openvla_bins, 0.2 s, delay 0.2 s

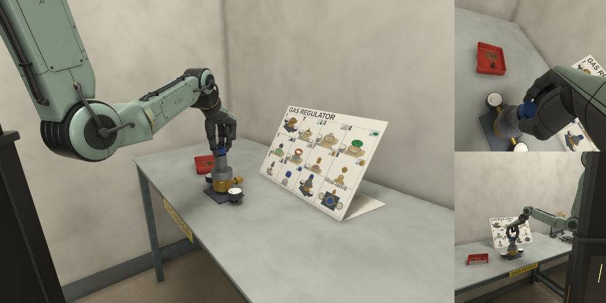R -24 -8 890, 6 95 31, 46 -30 83, 30, tips 20 29 149, 31 79 150, 8 79 149, -13 52 67. Base. Camera 1235, -6 -95 -31

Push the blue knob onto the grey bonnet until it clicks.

129 136 131 128 128 128 34 128 127 128 128 128 128 128 128 128 128 128 128 128 128 128
